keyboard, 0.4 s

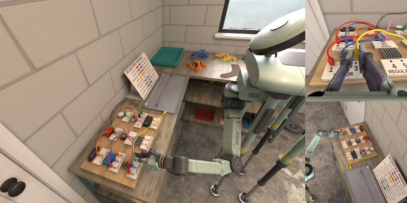R -120 724 404, -87 34 37, 39 1 92, 12. Base. Camera 812, -3 64 76, 100 5 0

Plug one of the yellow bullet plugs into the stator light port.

> d1 f19 s1 i1 x5
